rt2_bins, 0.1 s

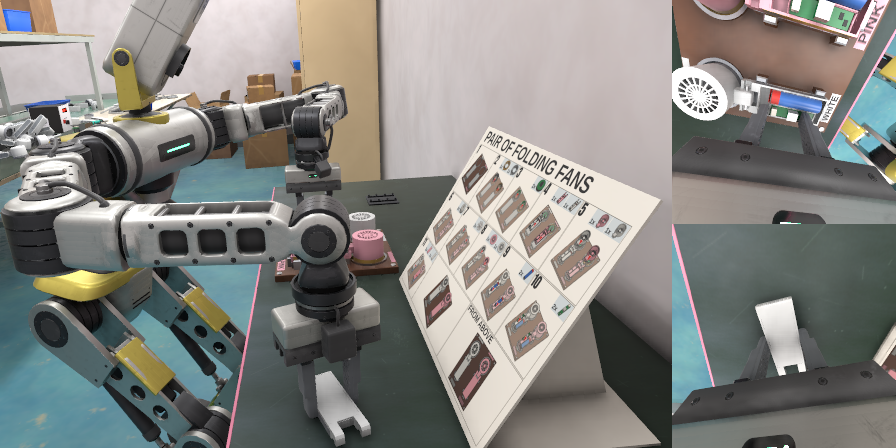R 532 -378 766, 0 0 -100, 76 65 0, 40. L 343 111 802, 0 0 -100, -93 -37 0, 43. Base. Camera 707 -847 1155, -30 89 -33, 95 30 -5

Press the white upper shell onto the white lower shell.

0 127 129 132 128 128 129 180 128 128 131 128 128 128 154 128 128 128
